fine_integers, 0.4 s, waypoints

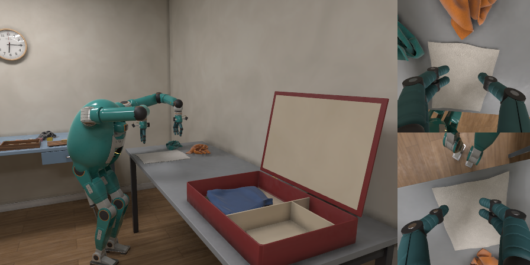R 277 100 148, 0 1 -100, -50 87 1, 57, tips 0 -37 146, 12 36 147, -12 36 147. L 485 296 173, 0 -1 -100, 67 -74 1, 53, tips 0 36 146, 12 -35 147, -12 -35 147. Base. Camera 1177 -1871 608, -23 95 -18, 97 24 0
27654,10004,14841,8046,-30344,-94,5656,0,-3721,14567,1151,3647,14675,-1152,3644,14652,48470,29645,17332,29210,11275,-31,5324,0,3573,14550,1152,-3457,14667,-1151,-3465,14654,0,0,0

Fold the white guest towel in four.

26734,11353,13994,10308,-29647,-90,5588,0,-3692,14564,1152,3606,14671,-1151,3604,14648,49063,30722,16698,29617,10405,-88,5449,0,3590,14554,1152,-3539,14668,-1151,-3488,14657,4,-9,0
